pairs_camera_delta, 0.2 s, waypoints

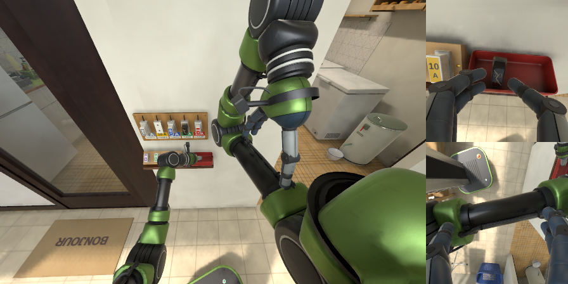R 111 20 303, -2 74 68, -23 -66 71, 126, tips 0 -75 146, 12 74 147, -12 74 147. L -124 92 836, -2 6 100, 100 -1 2, 32, tips 0 25 145, 12 -24 147, -12 -24 147. Base. Camera 1530, 0 -74 -67

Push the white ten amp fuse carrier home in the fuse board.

R: position x=+0 y=+0 z=+0 rotation rx=+0.1 ry=+0.0 rz=+0.0 | L: position x=-46 y=-3 z=-19 rotation rx=-2.6 ry=+0.0 rz=+0.0 grip=+1 thumb thumb_x=+0 thumb_y=+0 thumb_z=+0 index index_x=+0 index_y=+0 index_z=+0 middle middle_x=+0 middle_y=+0 middle_z=+0 | base forward=+0 left=+0 turn_left=+0.0
